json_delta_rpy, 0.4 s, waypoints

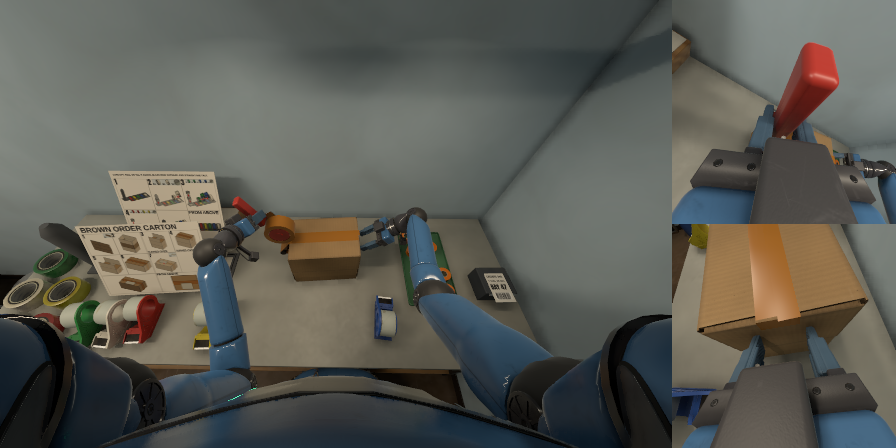R 603 -107 156, -1 78 -62, 100 2 1, 60. L 592 269 318, 88 -23 -41, 2 -85 53, 29. Base. Head 0 52. Camera 103 1 904, 62 0 -79, 0 -100 0

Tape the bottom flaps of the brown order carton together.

{"right": {"position": {"x": 1.5, "y": 4.1, "z": -0.1}, "rotation": {"roll": 0.5, "pitch": 0.1, "yaw": -0.2}}, "left": {"position": {"x": 1.4, "y": 14.4, "z": -11.4}, "rotation": {"roll": -2.6, "pitch": 1.1, "yaw": -0.6}, "grip": 0.00}, "base": {"forward": 0.0, "left": -0.3, "turn_left": -0.1}}
